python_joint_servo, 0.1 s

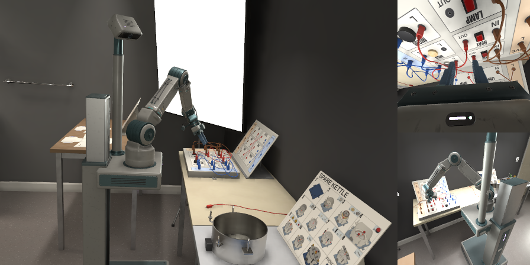R joints -48 40 17 99 -60 53 121, 437 430 139, 52 -16 -84, 30 95 0, 36. Torso joints 558. Base. Camera 170 -1601 683, 11 97 -23, 99 -9 7
arm.servo_j([-0.841, 0.704, 0.302, 1.721, -1.041, 0.924, 2.111])
arm.gripper.move(0.036)
torso.move(0.558)
base.move(0.000, 0.000, 0.000)

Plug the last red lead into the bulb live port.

arm.servo_j([-0.683, 0.582, 0.381, 1.849, -0.931, 0.817, 1.912])
